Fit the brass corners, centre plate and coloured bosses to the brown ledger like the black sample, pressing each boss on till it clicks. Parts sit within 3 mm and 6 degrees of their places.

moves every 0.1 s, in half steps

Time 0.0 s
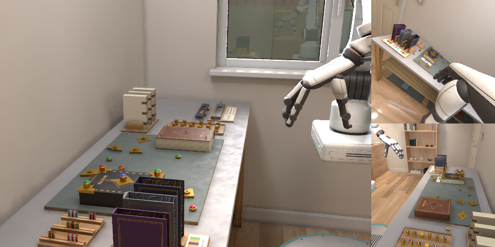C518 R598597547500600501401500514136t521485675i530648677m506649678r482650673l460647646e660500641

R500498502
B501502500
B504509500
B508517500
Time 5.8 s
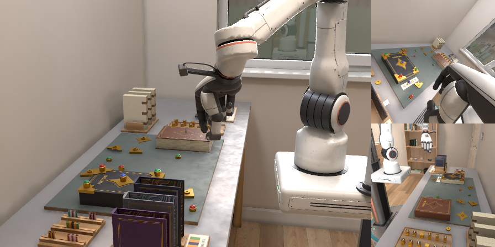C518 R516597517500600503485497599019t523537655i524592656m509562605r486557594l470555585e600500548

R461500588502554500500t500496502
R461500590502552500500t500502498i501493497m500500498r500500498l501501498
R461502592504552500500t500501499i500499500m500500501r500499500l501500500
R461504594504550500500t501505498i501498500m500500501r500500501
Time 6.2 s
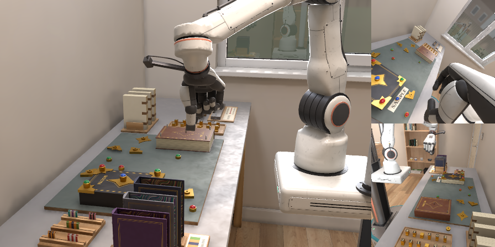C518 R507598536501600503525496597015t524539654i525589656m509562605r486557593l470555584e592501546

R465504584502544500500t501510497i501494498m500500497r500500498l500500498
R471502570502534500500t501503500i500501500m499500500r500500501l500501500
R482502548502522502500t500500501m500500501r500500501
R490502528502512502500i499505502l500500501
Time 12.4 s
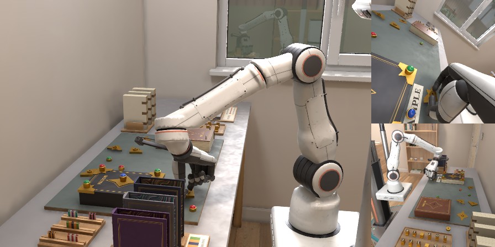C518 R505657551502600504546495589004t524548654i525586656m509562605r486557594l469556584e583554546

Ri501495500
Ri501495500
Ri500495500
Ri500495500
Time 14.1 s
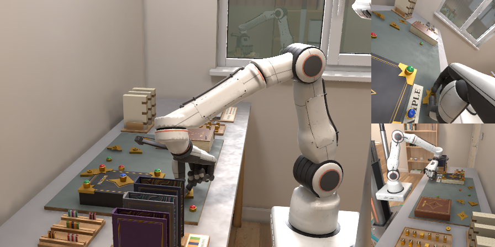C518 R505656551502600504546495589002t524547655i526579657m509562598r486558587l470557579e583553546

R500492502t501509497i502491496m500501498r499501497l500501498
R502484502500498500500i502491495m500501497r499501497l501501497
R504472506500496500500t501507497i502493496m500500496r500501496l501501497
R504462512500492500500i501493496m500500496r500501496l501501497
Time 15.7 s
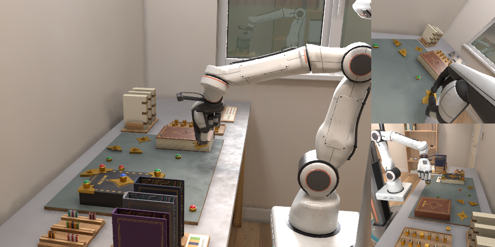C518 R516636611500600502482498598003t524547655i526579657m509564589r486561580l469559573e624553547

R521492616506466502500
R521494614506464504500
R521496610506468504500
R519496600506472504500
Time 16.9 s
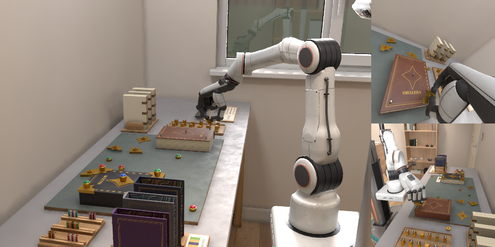C518 R529637677497600502426497567003t524547655i526579657m509564589r486561580l469559573e599552565

R506518530502494502500
R502514508
R500506498502500500500
Rt501511495i502490494l500501499
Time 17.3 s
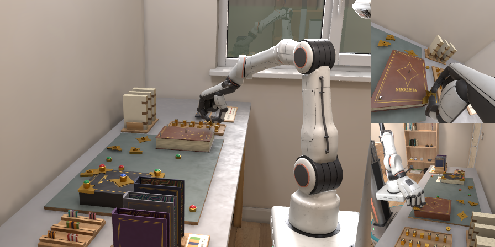C518 R530640681497600502424496564003t524547655i526579657m509564589r486561580l469559573e598552569

Rt501507496i501493496
hold
hold
Rt501508497
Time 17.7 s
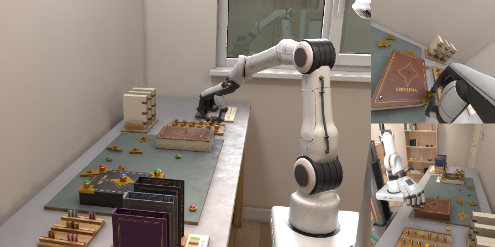C518 R529640681497600503424496564003t524547655i526579657m509564589r486561579l468560572e598552569

hold
R498500496
hold
hold
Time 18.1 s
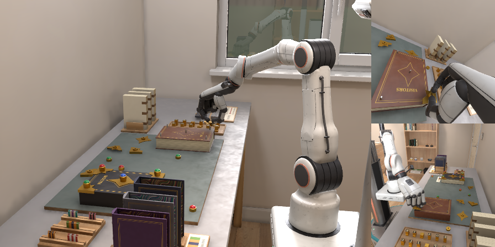C518 R529641681497600503424496564003t524547655i526579657m509564589r486561579l468560572e598552569

R500498498
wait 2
R498498494500498500500
R496498490500496500500
R496498488500496500500
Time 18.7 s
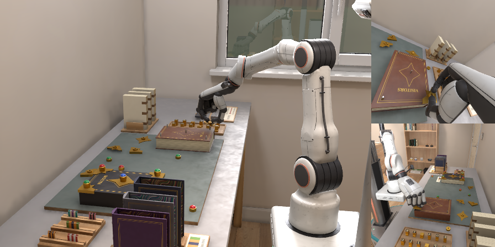C518 R529640680497600503423496563003t524547655i526579657m509564589r486561579l468560572e598552568

R498502492
R500508496
R500510500
R500506500
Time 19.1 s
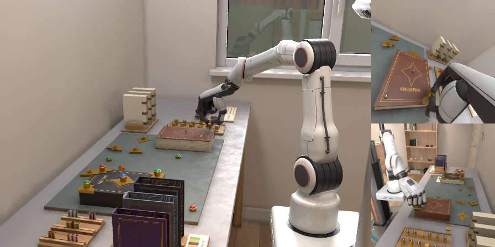C518 R528642679497600502422496563003t524547655i526579657m509564589r486561579l468560572e598552568

R500506500
R500508498
R500510498
R500510498
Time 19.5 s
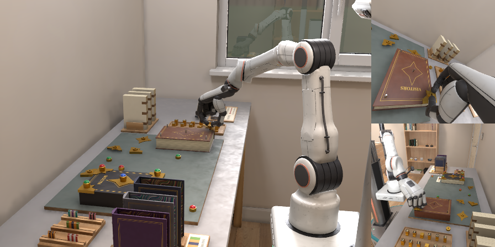C518 R528644679497600503422496563003t524547655i526579657m509564589r486561579l468560572e598552569

R500510498
R500510498
R500510498
R500506500
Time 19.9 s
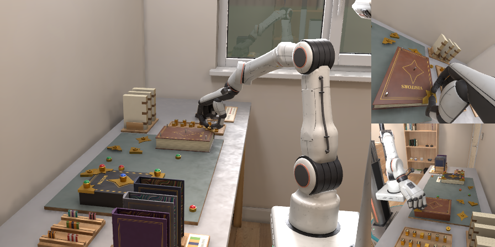C518 R528647679497600502422496563003t524547655i526579657m509564589r486561579l468560572e598552570

hold
hold
R500498498t501507497i501494497
R500496498t501503499i501497499
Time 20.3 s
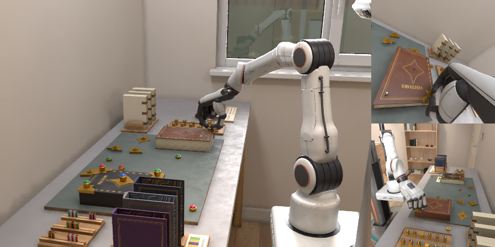C518 R528647679497600502422496563003t524547655i526579658m509564589r486561579l468560572e598553570

Rt500499500i500501500
hold
Rt500498500i500502500
Rt500496500i499508500m500499505r500498503l501498503
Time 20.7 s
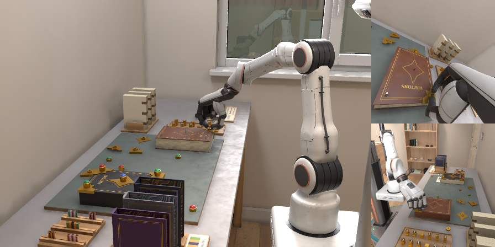C518 R528646679497600502422496563005t524546655i526581658m509564589r486561579l468560572e598552570

Rt500498500m500499508r500499505l500499505
Rt500501500i499505499m500499508r500495507l501497508
R502494498t500501500i499502499m499500509r500498508l501499504
R502482498t500495499i499507499m499500508r500500506l502497505
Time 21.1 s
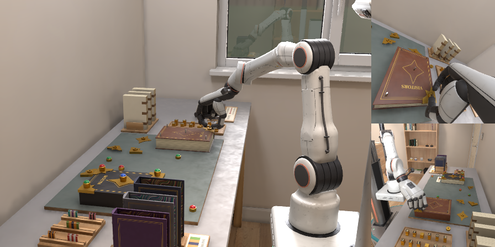C518 R528646679497600502422496563009t524545655i525588657m509562600r486557588l469557579e598552569

R490470496t500494500i499507500m500500503r500501505l501498504
R458468486500502500500t500495500m500500503r500500503
R422474473500506500500m500500502r500500503l500500503
R394484465500508500500r500500502
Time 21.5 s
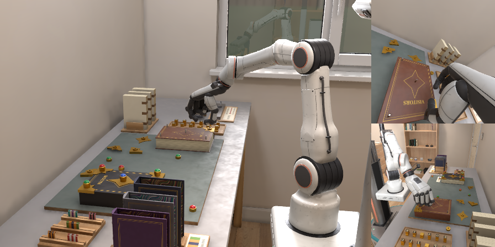C518 R516640675497600502424496565018t524539655i524594657m509562604r486558593l469555584e597552568

R382494461500508500500
R376498461500510502500m500500501
R376498461500512502500
R374500459500512502500
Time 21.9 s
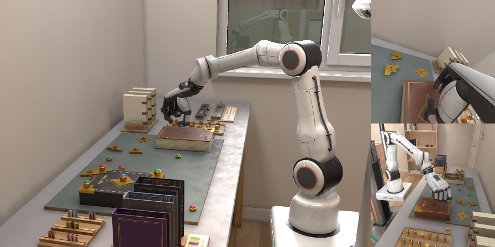C518 R489639667498600502430497571018t524539655i524594657m509562605r486558594l469555584e588554571

R376502459502512502500
R376506459502512502500
R376506459500510502500
R378510459500510502500
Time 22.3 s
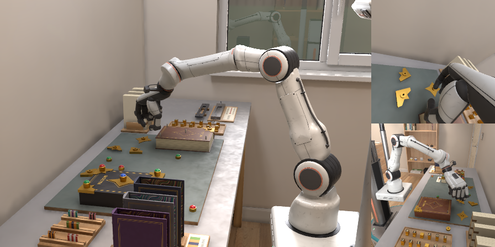C518 R462641658498600503436497577018t524539655i524594657m509562605r486558594l469555584e574559576

R380514461500510502500
R384520463500510502500
R398526467502508502500
R424534473502506504500
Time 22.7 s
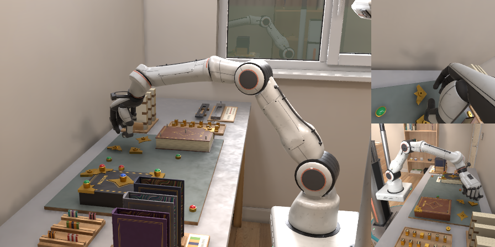C518 R437646651499600503442497581018t524539655i524594657m509562605r486558594l469555584e556570578

R452534484502504504500
R480526494
R496514500500500502500
R504504502
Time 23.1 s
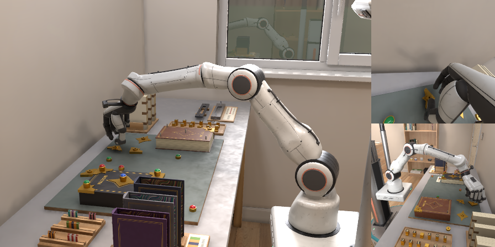C518 R433651649498600504443496582018t524539655i524594657m509562605r486558594l469555584e550574579

hold
hold
hold
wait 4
R502496500
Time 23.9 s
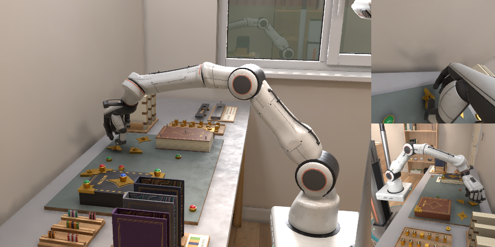C518 R433652650498600504443496582018t524539655i524594657m509562605r486558594l469555584e551574579

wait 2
R502498500
Rt500501500i500498500
R504508500t501505500i501495500
R504518500i501494500
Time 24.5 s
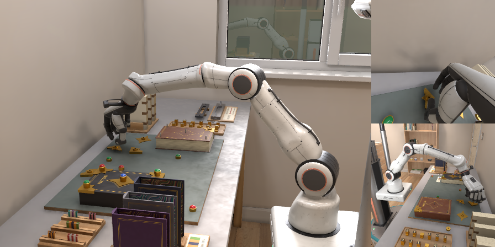C518 R433652650498600504443496582016t524540655i524593657m509562605r486558594l469555584e551574579

R504522500t500504500i501494500
R502520500i501494500
R502514500i500494500
R502506500t500502500i500494500
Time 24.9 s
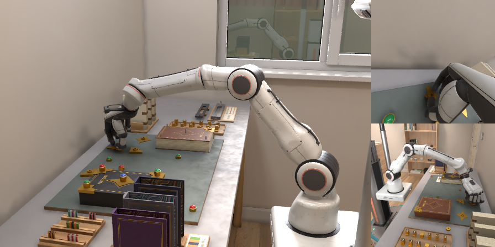C518 R434657650498600503443496582008t524544655i526585657m509562605r486558594l469555584e550574579

Rt500503500i500494500
Rt500504500i501494500
Rt500504500i501494500
Rt500504500i501494499
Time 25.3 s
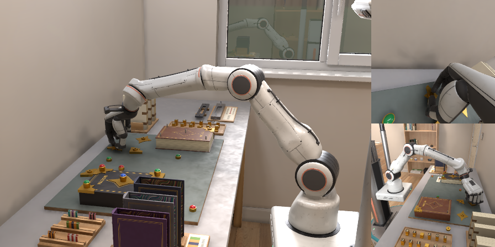C518 R434657650497600504443496582002t524547655i526579658m509562605r486558594l469555584e550574579

Rt501503498i501496497m500500499r500500499l501500499
Rt501504497m500500497r500500497l501501498
Rm500500496r500500496l501501497
Rt500505498i500495498m500500496r500500496l500501497
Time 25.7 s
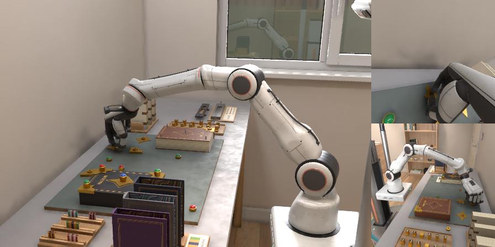C518 R434657650498600504443496582002t525547655i526579657m509562603r486558591l470556582e550574579

Ri500495497m500500496r500501496l500501497
Rt500507498i501493497m500500496l500501497
Rt501508497i502492496r500501497
Rt501509497m500500497l500500498
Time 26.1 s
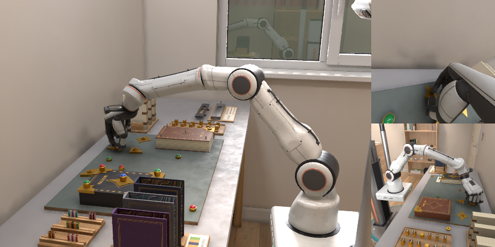C518 R434657650498600504443496582002t524547655i526579657m509562598r486558587l470557579e550574579

R502496498
R502494498t501510496i501490495m500500498r499501498l500500498
hold
Rt501511495i502489494m500501498r500501498l501501498
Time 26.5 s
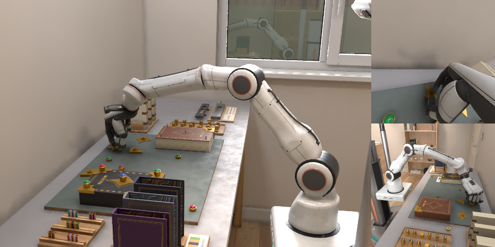C518 R434656650498600504443496582002t524548655i526579658m509562595r486559585l469557577e550574579

R500496500
Rt501512494i502488493m500501498r500501498
hold
R502494500t501513494i502487493m500500498r499500498l500501499
